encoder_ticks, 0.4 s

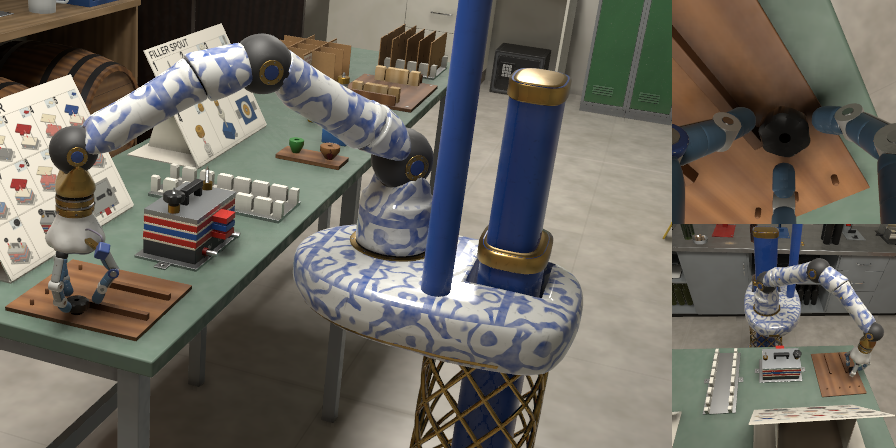R joints -46 51 -4 69 4 60 12, 482 402 888, 0 0 -100, 87 49 0, 47, tips 0 -31 146, 27 15 146, -27 16 146. Torso joints 529. Base. Camera -324 1637 1635, 27 -89 -38, -94 -32 8
1525,2632,1997,2833,2097,2729,2181,47,0,-31,146,27,15,146,-27,16,146,529,0,0,2048

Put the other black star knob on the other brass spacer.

1525,2638,1998,2836,2097,2721,2181,44,0,-29,146,25,14,146,-26,15,146,529,0,0,2048
